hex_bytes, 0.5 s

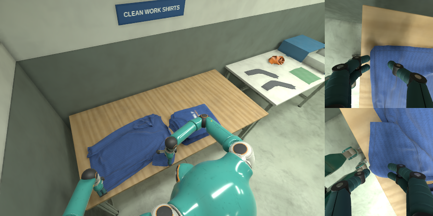R 83 1032 416, 0 100 1, -13 -1 99, 40, tips 0 -29 145, 12 28 147, -12 28 147. L -325 1037 231, 0 100 1, -54 -1 84, 40, tips 0 29 145, 12 -28 146, -12 -28 147. Base. Camera 1099, 3 76 65, 100 -4 0

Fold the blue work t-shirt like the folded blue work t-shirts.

7B77B690C800800800AF58008008008008008008008008007E483593A800800800AF9800800800800800800800800800800800800
